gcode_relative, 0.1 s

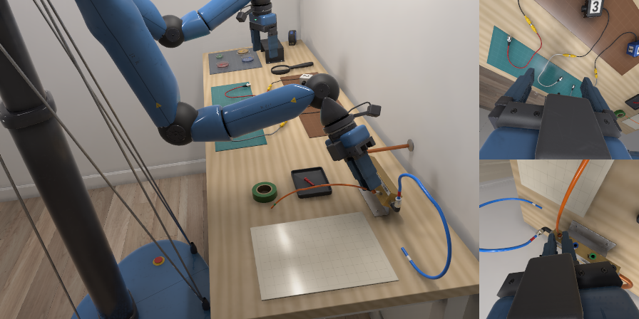R 469 -552 90, 12 -57 -81, 0 82 -58, 14. L 628 102 197, 0 0 -100, 0 -100 0, 94. Base. Camera -63 -1044 623, 36 76 -54, 86 -49 -11

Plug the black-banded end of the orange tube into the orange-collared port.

T1 G91 G1 X-0.7 Y3.9 Z6.9
